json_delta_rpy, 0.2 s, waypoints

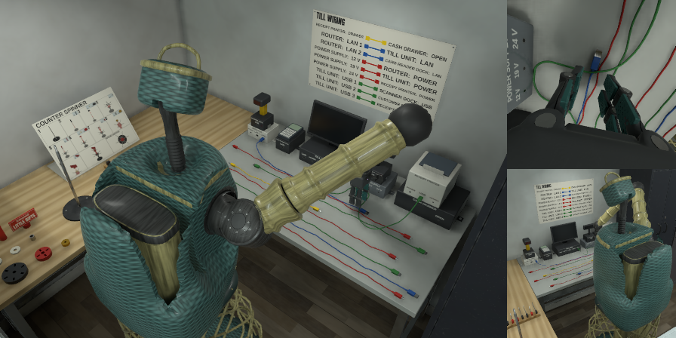R 684 -343 63, -1 -5 -100, -99 10 0, 38. Base. Camera -584 -715 1314, 62 44 -65, 56 -83 -3

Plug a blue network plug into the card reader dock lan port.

{"arm": {"position": {"x": -0.9, "y": -2.4, "z": -0.9}}}
